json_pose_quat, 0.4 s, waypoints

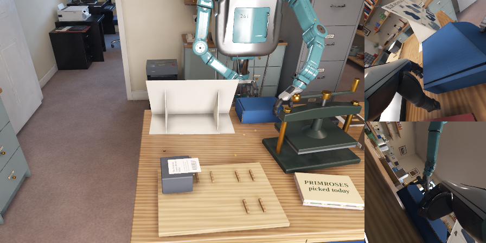R 319 7 49, 80 13 -59, 50 41 77, 7, tips 15 35 124, 21 58 125, 4 57 125. L 514 101 65, -1 3 -100, -38 92 3, 80, tips 15 0 124, 21 -94 125, 4 -94 126. Base. Camera 1692 -473 755, -85 4 -53, 5 100 -1
{"right": {"position": [0.319, 0.007, 0.049], "rotation": [0.349, 0.458, 0.764, 0.292], "gripper": 0.007, "thumb": [0.015, 0.035, 0.124], "index": [0.021, 0.058, 0.125], "middle": [0.004, 0.057, 0.125]}, "left": {"position": [0.514, 0.101, 0.065], "rotation": [0.003, 0.195, -0.981, -0.016], "gripper": 0.080, "thumb": [0.015, 0.000, 0.124], "index": [0.021, -0.094, 0.125], "middle": [0.004, -0.094, 0.126]}, "base": [0.000, 0.000, 0.000]}

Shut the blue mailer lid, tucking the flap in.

{"right": {"position": [0.328, 0.005, 0.047], "rotation": [0.379, 0.439, 0.757, 0.301], "gripper": 0.008, "index": [0.021, 0.059, 0.125], "middle": [0.004, 0.058, 0.126]}, "left": {"rotation": [0.003, 0.193, -0.981, -0.017], "gripper": 0.079, "index": [0.022, -0.093, 0.126], "middle": [0.004, -0.095, 0.125]}}
